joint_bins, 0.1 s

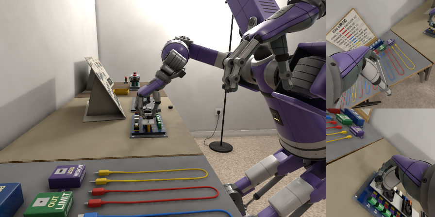R joints 145 32 -108 115 -115 66 -100, 536 -28 83, 0 0 -100, 98 20 0, 18, tips 15 29 124, 24 63 125, 6 62 125, -10 43 56. L joints 148 97 -61 127 100 -100 31, 348 367 259, 0 0 -100, -100 0 0, 96, tips 15 12 123, 21 -106 124, 4 -106 125, -13 -107 122. Torso joints 282. Base. Camera 569 740 317, -11 -96 -26, -99 11 1

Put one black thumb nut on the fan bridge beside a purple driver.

128 128 128 128 128 128 128 7 128 128 128 128 128 128 128 128 128 128 128 128 128 128 128 128 128 128 128 255 128 128 128 128 128 128 128 128 128 128 128 128 128 128 128 128
